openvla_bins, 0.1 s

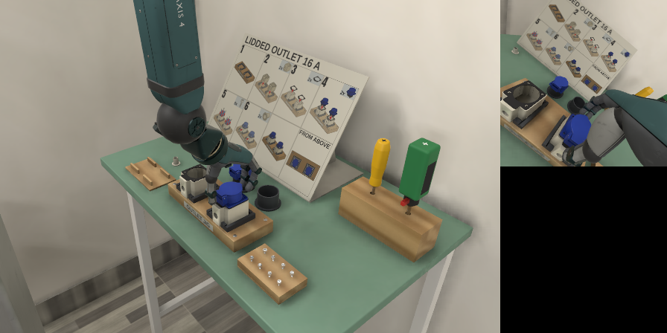R -40 48 875, -6 80 59, 78 -33 53, 66, tips 16 6 125, 24 87 125, 7 88 126. Base. Camera 608, 1 -84 -54

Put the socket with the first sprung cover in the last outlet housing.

128 127 127 128 128 128 176 128 128 128 128 128 128 128 128 128 128 128 128
